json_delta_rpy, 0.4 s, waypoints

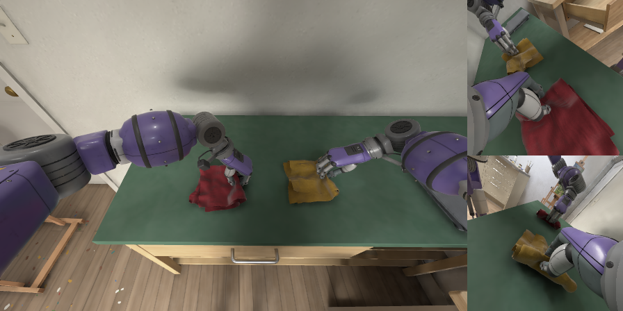R 475 -305 170, 0 22 -98, 1 98 22, 0, tips 14 42 122, 16 57 125, 3 56 124, -13 52 122. L 450 -2 169, 0 20 -98, 1 98 20, 0, tips 16 -44 122, 22 -59 125, 4 -57 124, -13 -54 122. Base. Head 0 49. Camera 143 0 653, 66 0 -75, 0 -100 0

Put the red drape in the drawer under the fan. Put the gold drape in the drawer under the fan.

{"right": {"position": {"x": -0.2, "y": 7.0, "z": 27.4}, "rotation": {"roll": 0.1, "pitch": 0.0, "yaw": 0.0}, "thumb": {"thumb_x": 4.9, "thumb_y": 24.7, "thumb_z": -12.8}, "index": {"index_x": 3.3, "index_y": -18.6, "index_z": -7.8}, "middle": {"middle_x": 0.8, "middle_y": -8.0, "middle_z": -3.8}, "ring": {"ring_x": 0.1, "ring_y": -0.5, "ring_z": -0.2}}, "left": {"position": {"x": 0.4, "y": 7.5, "z": 27.1}, "rotation": {"roll": 0.0, "pitch": 0.1, "yaw": 0.0}, "thumb": {"thumb_x": 2.9, "thumb_y": -23.9, "thumb_z": -12.0}, "index": {"index_x": -1.3, "index_y": 17.2, "index_z": -7.4}, "middle": {"middle_x": 0.8, "middle_y": 7.1, "middle_z": -3.1}, "ring": {"ring_x": 0.0, "ring_y": 1.0, "ring_z": -1.0}}}
